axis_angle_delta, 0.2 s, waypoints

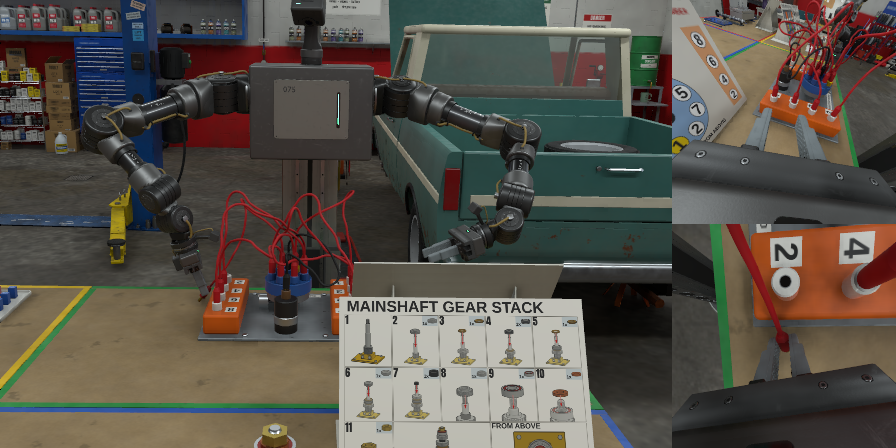R 374 -285 36, -6 33 -94, 98 18 0, 15. L 527 291 184, 15 -94 -32, -99 -15 0, 34. Base. Camera 2130 -23 697, -96 5 -26, 4 100 2

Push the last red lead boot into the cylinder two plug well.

right position: 0.0 0.0 1.8; rotation: 0.47 0.28 -0.84 0.6; gripper: 0.0
left position: 0.0 0.0 0.1; rotation: 0.62 -0.02 0.79 0.7
base: 0.0 0.0 0.0
